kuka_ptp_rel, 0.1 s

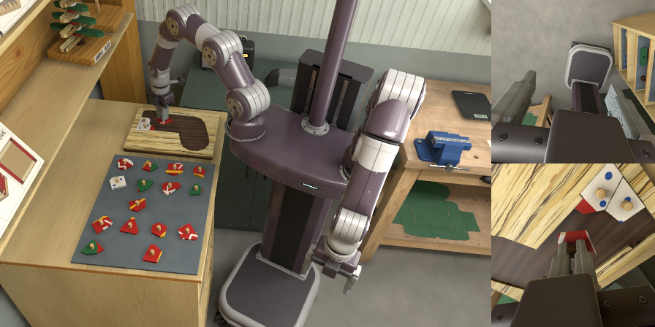R joints 106 44 26 85 1 26 -93, -54 -593 77, 1 0 -100, -23 -97 0, 11. L joints 3 12 22 111 0 35 -3, 393 206 236, 0 0 -100, 0 -100 0, 94. Torso joints 871. Base. Camera 950 193 1127, -64 -27 -72, -45 89 7

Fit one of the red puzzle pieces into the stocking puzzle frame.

R: PTP_REL {A1 0.75, A2 2.84, A3 -1.69, A4 -3.74, A5 -0.21, A6 2.51, A7 -5.55}
R: GRIP(0.0)
L: PTP_REL {A1 0.10, A2 0.08, A3 0.00, A4 -0.07, A5 0.04, A6 0.02, A7 -0.14}
